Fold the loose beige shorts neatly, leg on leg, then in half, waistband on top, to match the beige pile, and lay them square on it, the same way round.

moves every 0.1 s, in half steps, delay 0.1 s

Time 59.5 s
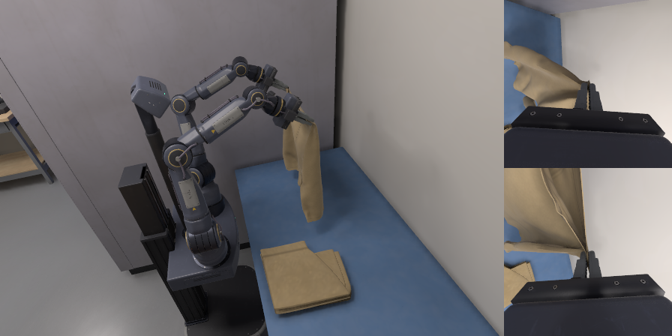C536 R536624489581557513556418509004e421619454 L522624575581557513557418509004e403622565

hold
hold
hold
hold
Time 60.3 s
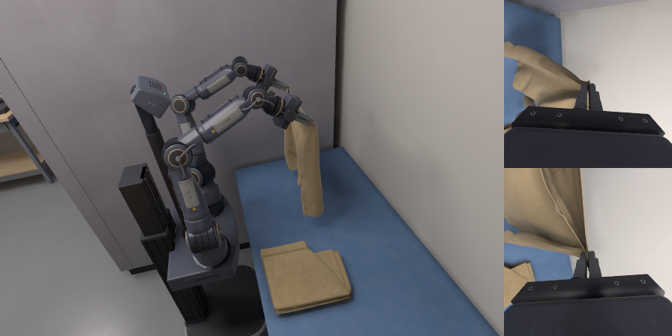C536 R536624489581557513556418509004e421619454 L522624575581557513557418509004e403622565

hold
hold
hold
hold
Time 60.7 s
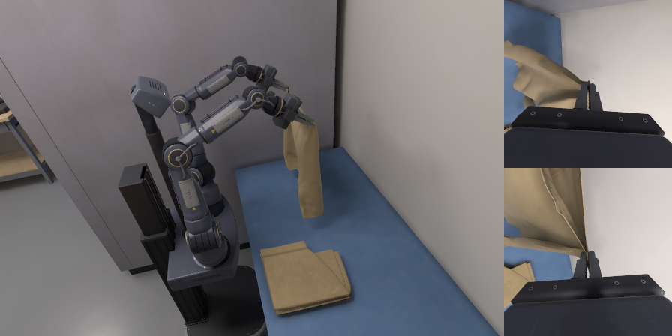C536 R536624489581557513556418509004e421619454 L522624575581557513557418509004e403622565

hold
hold
hold
hold
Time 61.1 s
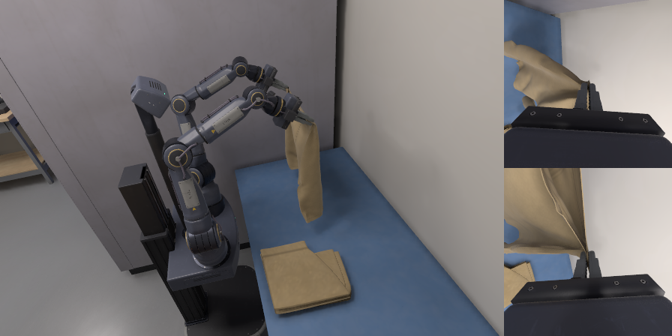C536 R536624489581557513556418509004e421619454 L522624575581557513557418509004e403622565

hold
hold
hold
hold
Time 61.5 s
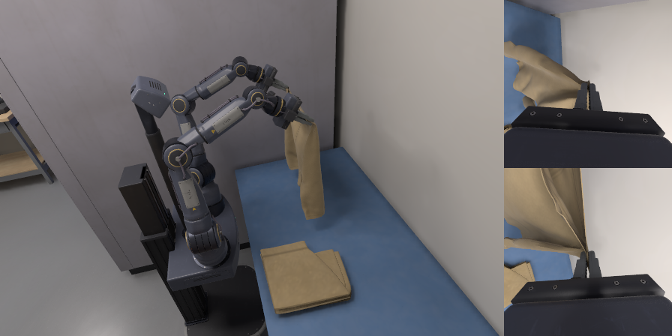C536 R536624489581557513556418509004e421619454 L522624575581557513557418509004e403622565

hold
hold
hold
hold
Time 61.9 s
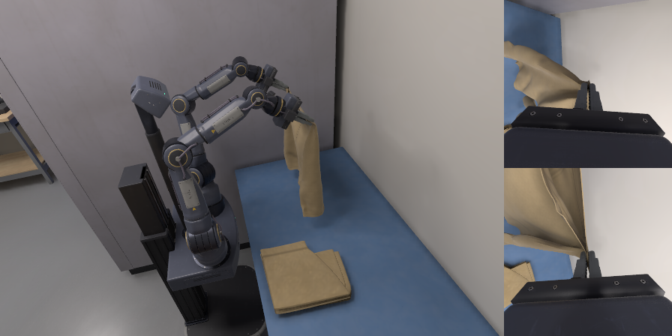C536 R536624489581557514556418509004e421619454 L522624575581557513557418509004e403622565

hold
hold
hold
hold
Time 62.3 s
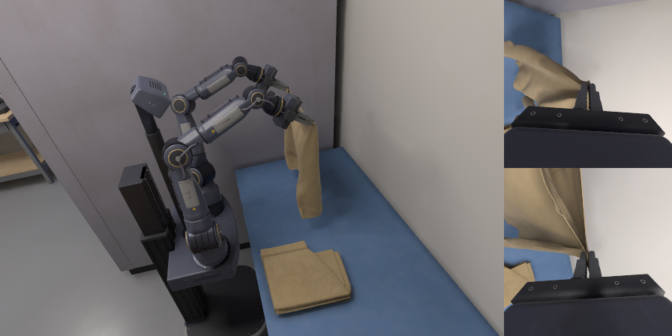C536 R536624489581557514556418509004e421619454 L522624575581557513557418509004e403622565

hold
hold
hold
hold
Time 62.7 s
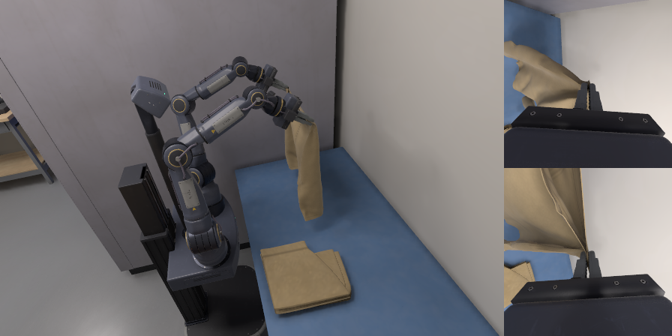C536 R536624489581557513556418509004e421619454 L522624575581557513557418509004e403622565

hold
hold
hold
hold
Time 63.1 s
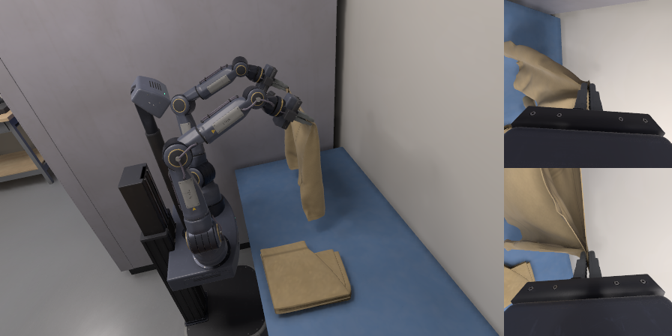C536 R536624489581557513556418509004e421619454 L522624575581557513557418509004e403622565

hold
hold
hold
hold
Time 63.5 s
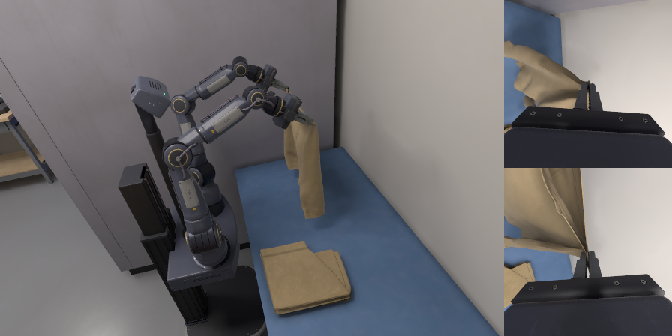C536 R536624489581557513556418509004e421619454 L522624575581557513557418509004e403622565

hold
hold
hold
hold
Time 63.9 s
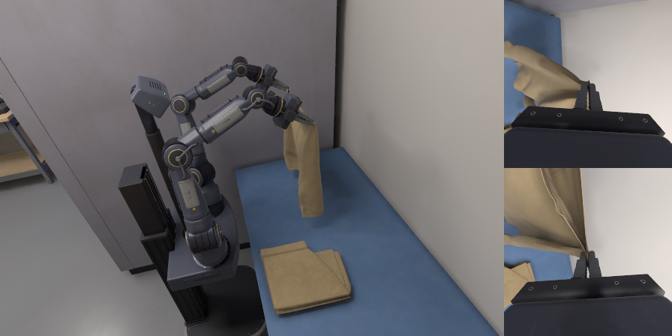C536 R536624489581557513556418509004e421619454 L522624575581557513557418509004e403622565

hold
hold
hold
hold
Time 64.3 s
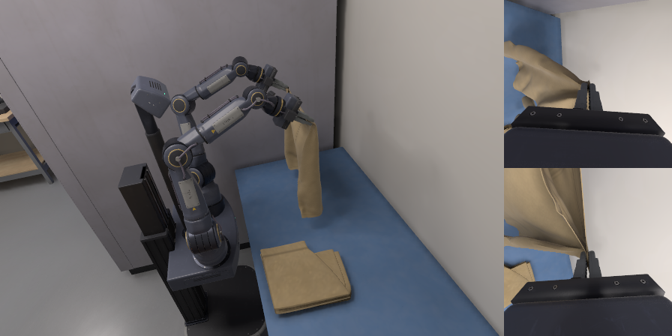C536 R536624489581557514556418509004e421619454 L522624575581557513557418509004e403622565

hold
hold
hold
hold
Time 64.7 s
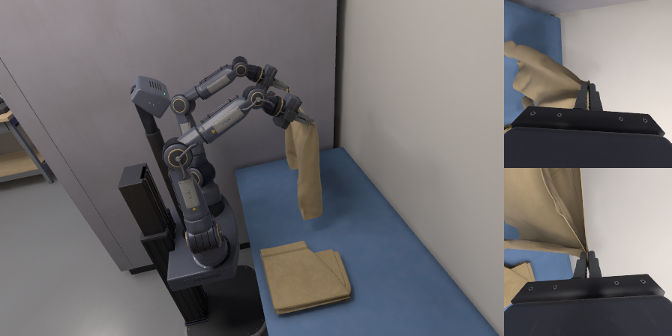C536 R536624489581557513556418509004e421619454 L522624575581557513557418509004e403622565

hold
hold
hold
hold
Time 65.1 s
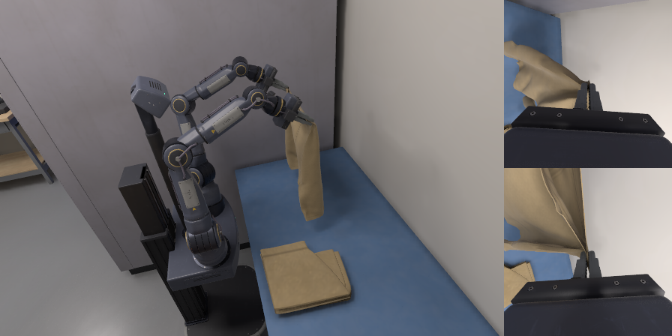C536 R536624489581557513556418509004e421619454 L522624575581557513557418509004e403622565

hold
hold
hold
hold
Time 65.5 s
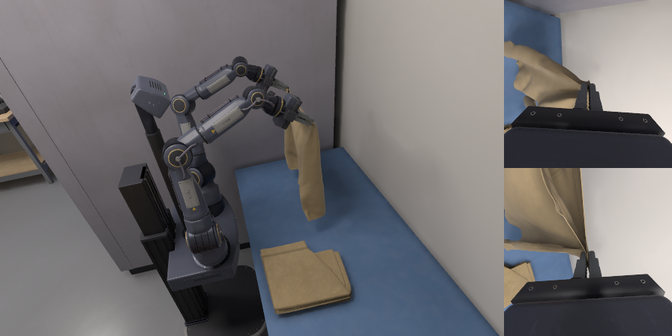C536 R536624489581557513556418509004e421619454 L522624575581557513557418509004e403622565

hold
hold
hold
hold
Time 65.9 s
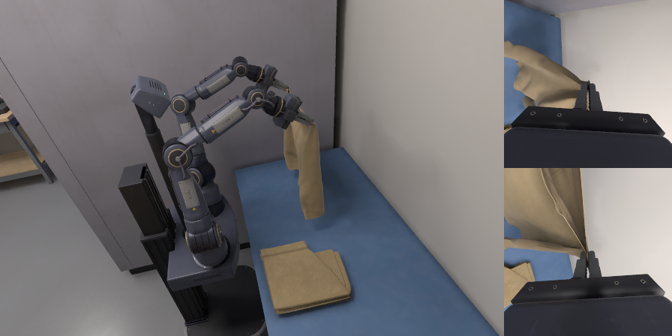C536 R536624489581557513556418509004e421619454 L522624575581557513557418509004e403622565

hold
hold
hold
hold
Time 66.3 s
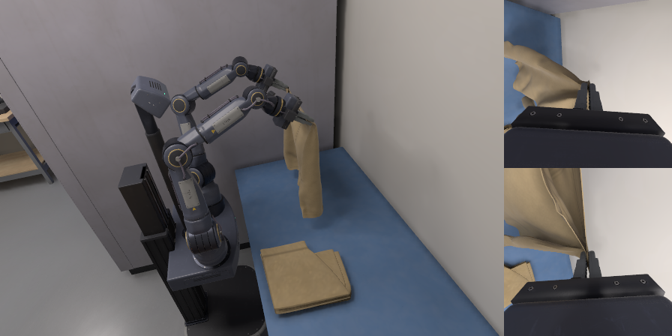C536 R536624489581557513556418509004e421619454 L522624575581557513557418509004e403622565

hold
hold
hold
hold
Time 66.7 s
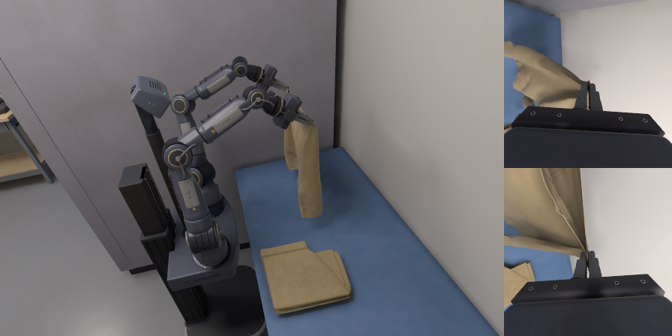C536 R536624489581557513556418509004e421619454 L522624575581557513557418509004e403622565

hold
hold
hold
hold
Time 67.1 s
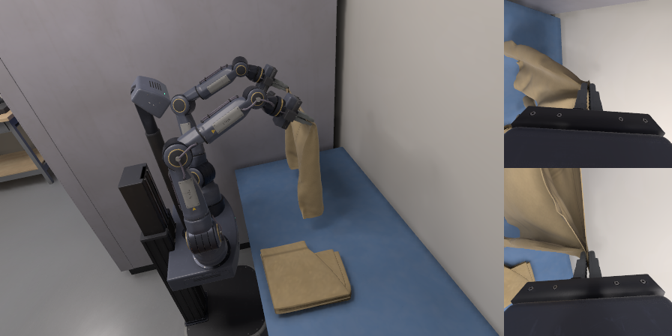C536 R536624489581557513556418509004e421619454 L522624575581557513557418509004e403622565

hold
hold
hold
hold
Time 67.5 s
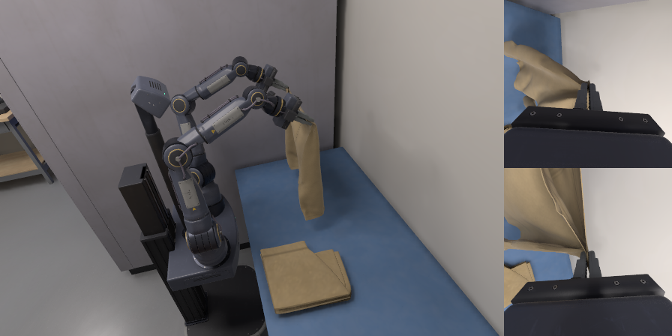C536 R536624489581557513556418509004e421619454 L522624575581557513557418509004e403622565

hold
hold
hold
hold
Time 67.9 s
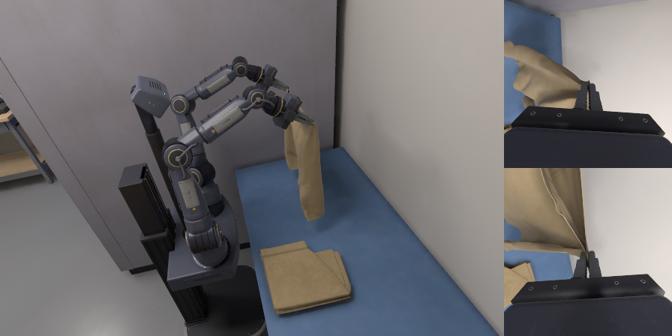C536 R536624489581557514556418509004e421619454 L522624575581557513557418509004e403622565

hold
hold
hold
hold
hold
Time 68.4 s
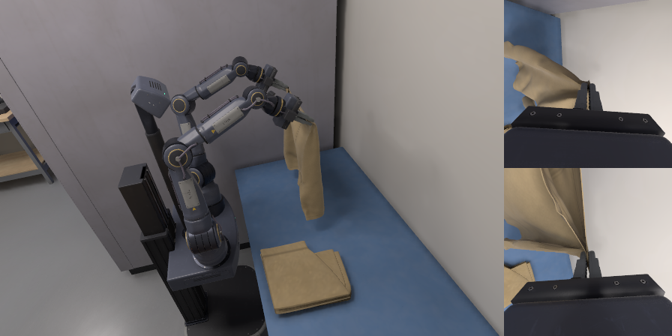C536 R536624489581557513556418509004e421619454 L522624575581557513557418509004e403622565

hold
hold
hold
hold
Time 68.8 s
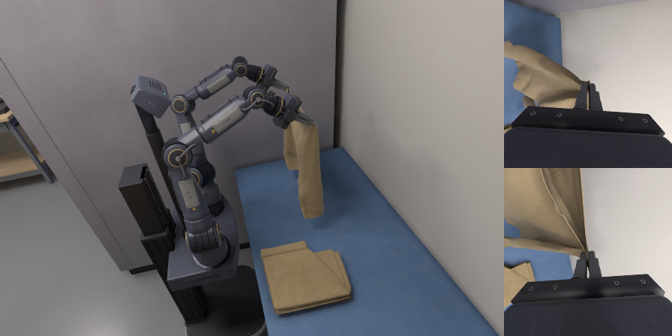C536 R536624489581557513556418509004e421619454 L522624575581557513557418509004e403622565

hold
hold
hold
hold
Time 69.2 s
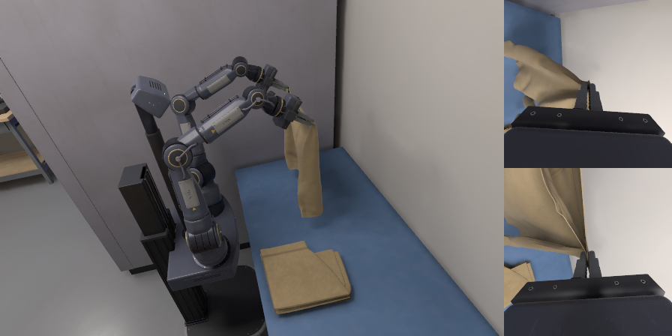C536 R536624489581557513556418509004e421619454 L522624575581557513557418509004e403622565

hold
hold
R514502500500500497500 L516502501500500497500
R535506504501500493500 L537506505501500493500
